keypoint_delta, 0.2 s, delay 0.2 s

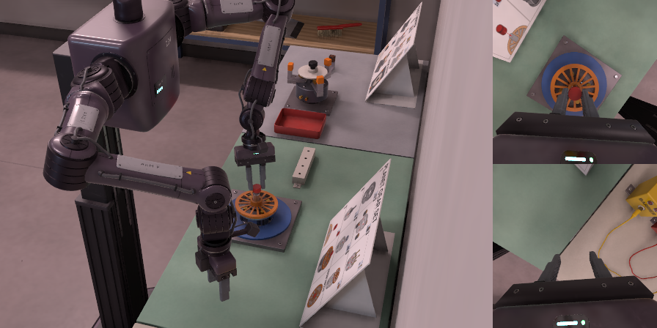R -82 1095 1047, 0 100 0, 45 0 -89, 56. L 12 1154 1504, 5 97 -25, -98 0 -20, 25. Base. Camera 1289, -1 58 81, 100 2 0

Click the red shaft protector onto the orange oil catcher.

R500500501500499499500499500 L499504501510500502490500498 B500500500
